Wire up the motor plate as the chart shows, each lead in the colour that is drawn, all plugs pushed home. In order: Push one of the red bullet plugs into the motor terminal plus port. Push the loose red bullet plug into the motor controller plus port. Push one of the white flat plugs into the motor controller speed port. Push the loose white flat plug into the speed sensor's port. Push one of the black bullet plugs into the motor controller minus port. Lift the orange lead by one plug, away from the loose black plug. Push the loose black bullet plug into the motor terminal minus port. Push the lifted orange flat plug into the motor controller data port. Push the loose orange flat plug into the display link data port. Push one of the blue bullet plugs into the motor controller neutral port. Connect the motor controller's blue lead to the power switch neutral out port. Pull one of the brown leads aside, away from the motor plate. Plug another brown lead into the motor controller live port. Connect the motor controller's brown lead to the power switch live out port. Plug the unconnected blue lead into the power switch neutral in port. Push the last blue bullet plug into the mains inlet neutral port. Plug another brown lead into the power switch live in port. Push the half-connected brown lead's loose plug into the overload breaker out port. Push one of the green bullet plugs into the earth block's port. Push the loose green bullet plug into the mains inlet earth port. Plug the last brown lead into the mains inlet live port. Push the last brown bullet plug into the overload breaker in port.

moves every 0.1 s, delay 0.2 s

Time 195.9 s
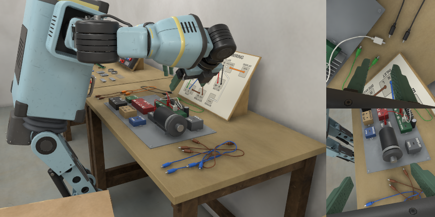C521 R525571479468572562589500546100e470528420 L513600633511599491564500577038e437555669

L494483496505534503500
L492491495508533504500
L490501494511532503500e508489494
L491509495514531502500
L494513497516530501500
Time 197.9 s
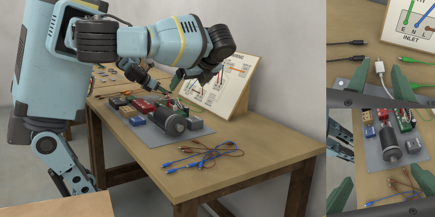C521 R525571479468572562589500546100e470528419 L509625630571558540549500413038e437556668

hold
hold
L501501500500498500500
L502503500500495500500
L503504501500493500500
L503503501500493500491
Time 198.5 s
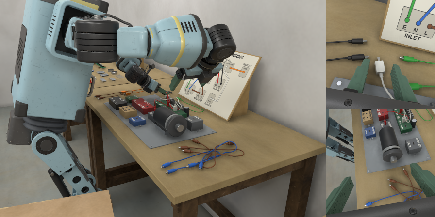C521 R525571479468572562589500546100e470528419 L510626630570558542551500414038e438558666

L503503501500495500500
L502505501500497500500
L502505501500498500500
L502505501500498500500
L502505501
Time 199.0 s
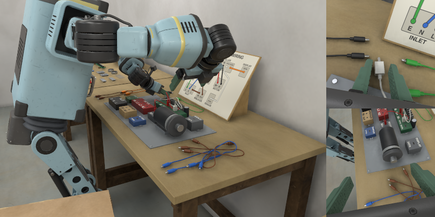C521 R525571478468572562589500546100e470528420 L511628631566558548559500419029e440560664

L501505501
L500506501
L500506500
L500500500
hold
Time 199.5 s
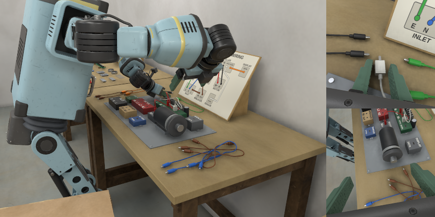C521 R525571479468572562589500546100e470528420 L512630631566557549560500420029e440562662

hold
hold
hold
hold
L500500500500500500471
hold
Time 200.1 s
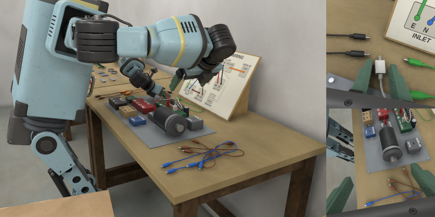C521 R525571478468572562589500546100e470528420 L512630631565558549560500420029e440562662

hold
hold
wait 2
L500484498496498500500
L498467495491495500500
L494457484483490501500
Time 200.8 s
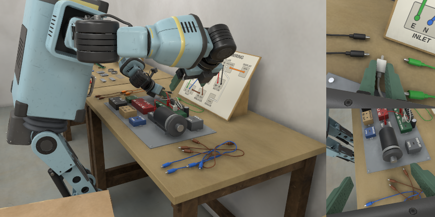C521 R525571479468572562589500546100e470528419 L512630631565558549560500420016e440562662

L489456471475486501500
L485461460470484499500
L482469452468484498500e502504497
L480477447468485498500
L480483444469486498500
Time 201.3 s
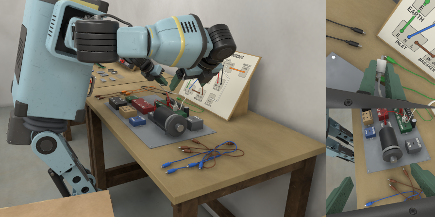C521 R525571478468572562589500546100e470528419 L507609620557574537574474438016e439556666

L479488442471487500500
L478491442473487503500
L478494442474487507500
L478498442474487511500
L478501442473487514500
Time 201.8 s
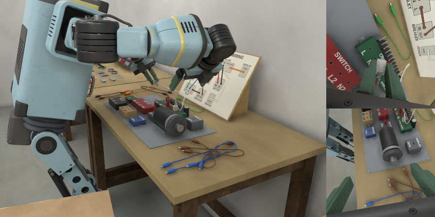C521 R525571479468572562589500546100e470528420 L495600589551586506585450483016e442566658

L478505443473486515500
L478510444472485515500
L479515446472485514500
L483524454475486511500
L486533465480488508500
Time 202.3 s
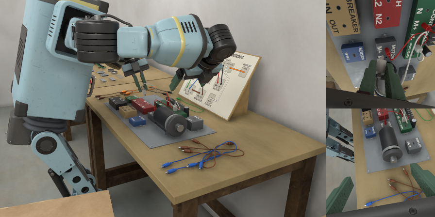C521 R525571478468572562589500546100e470528420 L483602558531590471593477527016e442584641

L492535481488493504500
L497531495
L500518501
L500507501
hold
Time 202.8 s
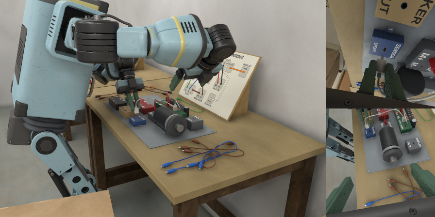C521 R525571478468572562589500546100e470528420 L477617542527582449589500546016e428599634

hold
L502500500
L503501500
L502502500
L501503500
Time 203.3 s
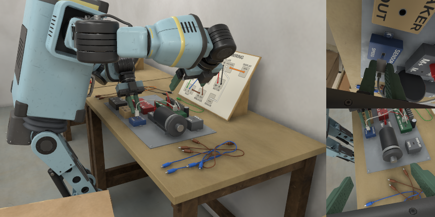C521 R525571479468572562589500546100e470528419 L478619542527582449589500546016e427600634

L500504500
L500504500
L500503500
L500504500
hold
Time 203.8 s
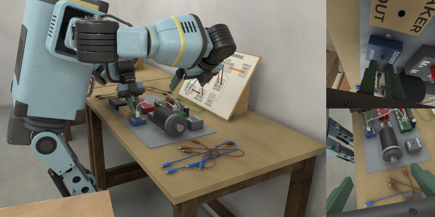C521 R525571479468572562589500546100e470528419 L478620542527582449589500546016e427600634

hold
L500500500
L500497500
L500496501
L499498502
L499500502
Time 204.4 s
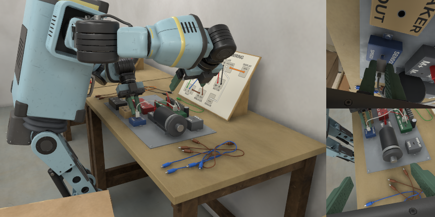C521 R525571479468572562589500546100e470528420 L478620542527582449589500546016e427600634

hold
L500502500
L500503500
L500504500
L500504500
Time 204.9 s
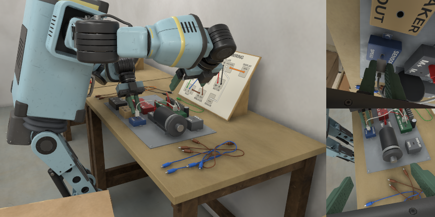C521 R525571479468572562589500546100e470528420 L478619543527582449589500546016e427600634

hold
hold
hold
hold
L500505501
L500507501
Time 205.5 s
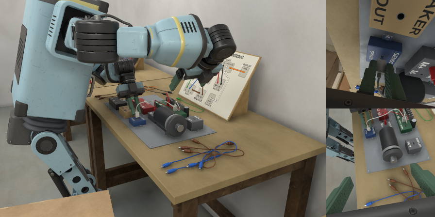C521 R525571478468572562589500546100e470528419 L478620543527582449589500546016e426600635

L499509501
L499511501
L499512501
L499513501
L499512501
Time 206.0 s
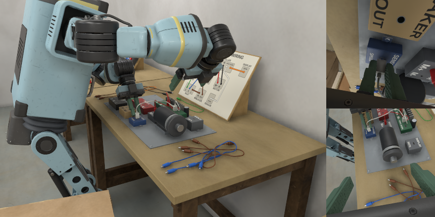C521 R525571479468572562589500546100e470528420 L478622543528581448589499546016e425601635

L499514501
L499515501
L501500500500500500500
L500501500502500501500
L500501500502500501500
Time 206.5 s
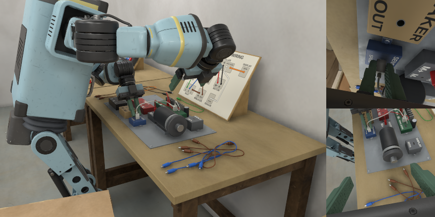C521 R525571479468572562589500546100e470528420 L478622543528580447589499546016e424601635

hold
hold
hold
L500501500500500500511
L499501501501500501500
hold
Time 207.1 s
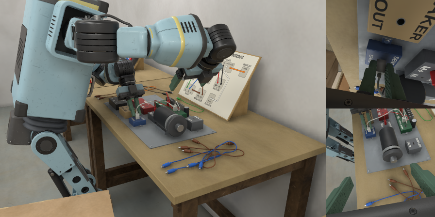C521 R525571478468572562589500546100e470528420 L478622543528581448589499546016e425601635

L500499499501500500500
hold
L499489502
L497473507500500501506
L496458511500498502500
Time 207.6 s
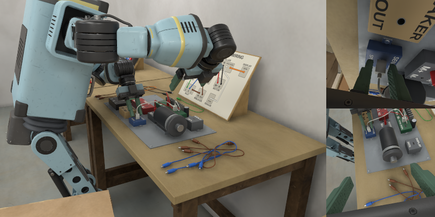C521 R525571478468572562589500546100e470528420 L478622543527582450589499546027e426601634

L495449514500496503500
L499456523500489508500
L505471534500480516500
L509483540499474521500e505491509
L511490541497472523500e504487519
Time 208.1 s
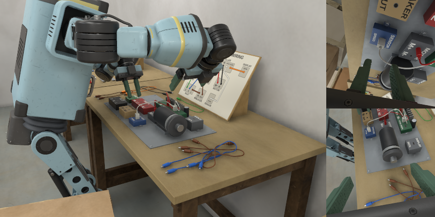C521 R525571478468572562589500546100e470528420 L476601550526584452584504554033e432595637

L512494540495472522500e501483528
L512496539492472521500e495488528
L512496538490472519500e487497521
L512498539489472518500
L513499539488471516500
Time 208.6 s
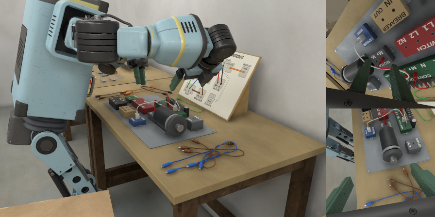C521 R525571479468572562589500546100e470528419 L482595572514588455539536584033e433588647

R500501500 L513501539487471514500
L513501540487470513500
L514501542488469512500
L514502542490469511500
L514503543491469511500
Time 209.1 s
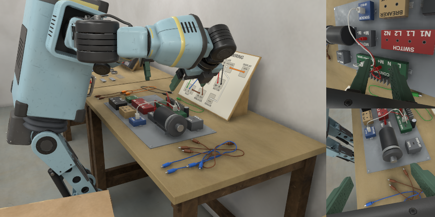C521 R525571479468572562589500546100e470528419 L489595593516580443478560577033e421592655

L514504542492469513500
L514505541492469514500
L514506540491469515500
L514507539490470515500
L514508538489471515500
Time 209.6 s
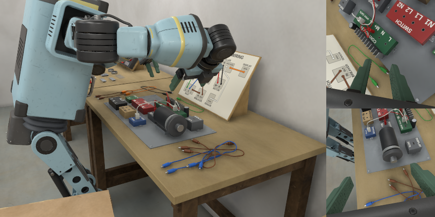C521 R525571479468572562589500546100e470528419 L497596617532576443428558537033e413593659

L513509537487472515500
L513511536485472514500
L513513535483472513500
L513517534481473511500
L513522533481473509500
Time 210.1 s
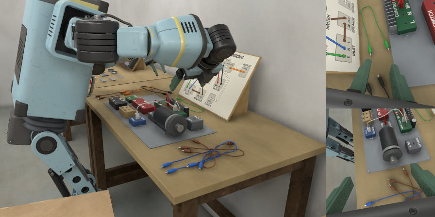C521 R525571478468572562589500546100e470528419 L505601637541573445409535479033e412593660

L511530527482474506500
L509537518484476504500
L508539508489484502500
L507534499495493500500
L505523496
